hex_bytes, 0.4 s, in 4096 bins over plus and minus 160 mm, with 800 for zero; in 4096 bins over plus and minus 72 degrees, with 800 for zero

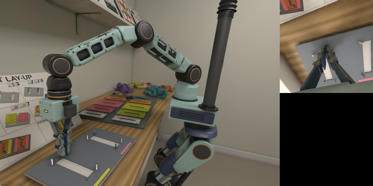R -240 316 415, 0 100 -1, 37 1 93, 5. Base. Camera 359, 2 24 97, 100 -6 0

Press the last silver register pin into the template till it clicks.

8047FF7827FB801800D34800800800
